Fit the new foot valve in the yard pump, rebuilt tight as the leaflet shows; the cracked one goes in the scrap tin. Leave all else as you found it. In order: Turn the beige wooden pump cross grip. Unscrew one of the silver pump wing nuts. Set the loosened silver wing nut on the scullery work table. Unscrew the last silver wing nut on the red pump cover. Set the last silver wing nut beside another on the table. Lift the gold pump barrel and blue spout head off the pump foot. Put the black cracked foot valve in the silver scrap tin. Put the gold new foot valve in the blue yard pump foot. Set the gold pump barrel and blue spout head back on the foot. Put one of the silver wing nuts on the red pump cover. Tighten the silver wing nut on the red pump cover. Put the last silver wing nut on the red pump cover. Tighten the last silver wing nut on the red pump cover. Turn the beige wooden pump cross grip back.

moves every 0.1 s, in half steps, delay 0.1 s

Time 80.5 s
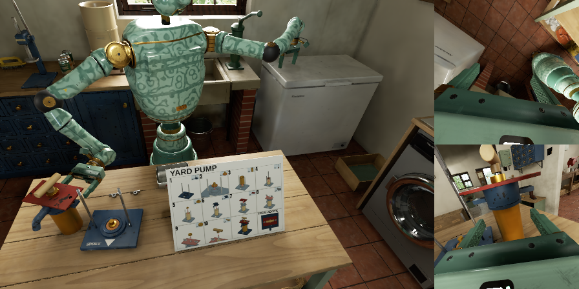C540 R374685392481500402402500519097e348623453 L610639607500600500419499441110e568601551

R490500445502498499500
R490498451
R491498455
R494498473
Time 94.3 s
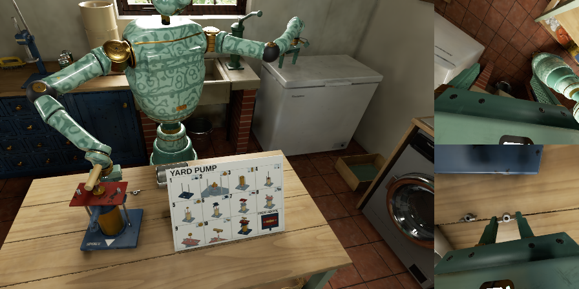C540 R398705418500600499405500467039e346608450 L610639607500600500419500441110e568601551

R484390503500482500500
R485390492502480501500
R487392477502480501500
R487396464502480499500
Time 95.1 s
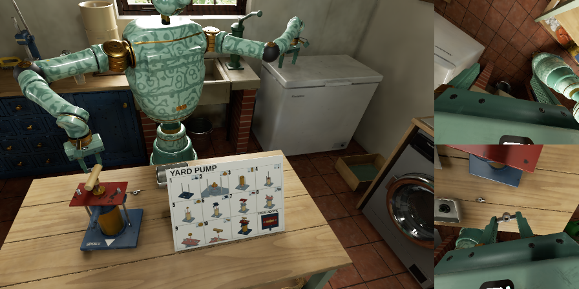C540 R394663406501600500417500444039e341599453 L610639607500600500419500441110e568601551

R501432412
R505440409
R508452412e563504450
R510464422
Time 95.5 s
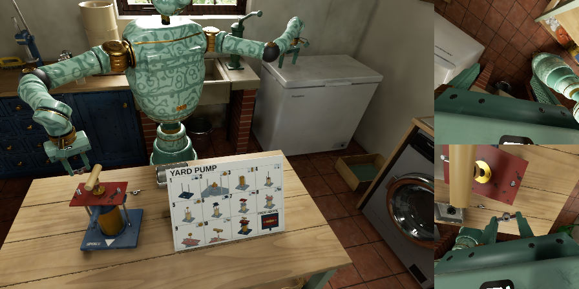C540 R394649387501600501419501441039e352601444 L610639607500600500419500441110e568601551

R517480443
R521494465
R514500483
hold
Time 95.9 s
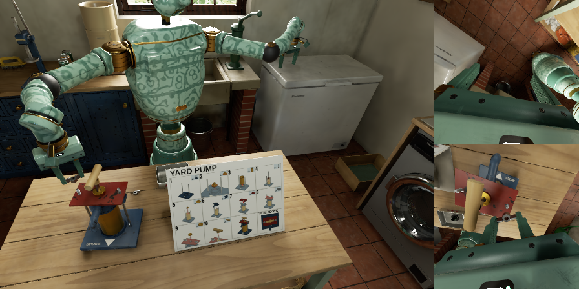C540 R397646377500600500419500441039e361601438 L610639607500600500419500441110e568601551

hold
hold
hold
R501498502
hold
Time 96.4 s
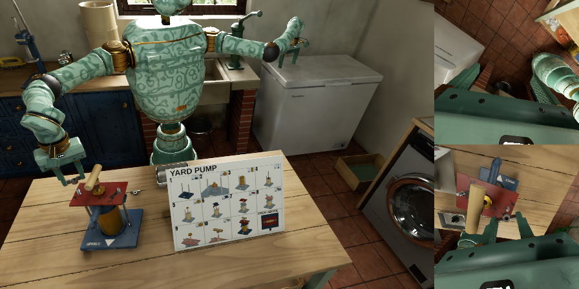C540 R398646376500600500419500441039e361601438 L610639607500600500419500441110e568601551

hold
hold
R498516499
R495530497
R495534497
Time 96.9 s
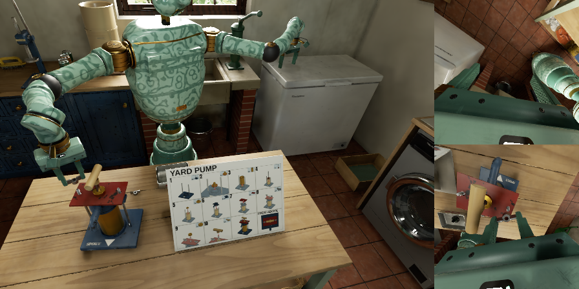C540 R397648376500600500419500441039e361602438 L610639607500600500419499441110e568601551

R498526499
R498522501
R501520502
R500524500
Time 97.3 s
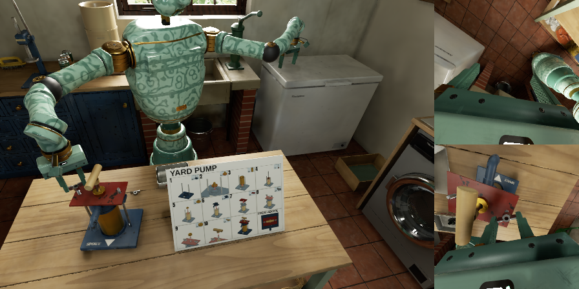C540 R397654376500600500419500441039e360604439 L610639607500600500419500441110e568601551

R500528500500506500500
R500518500500534500500
R500506500502564499500
R500500500501580498500
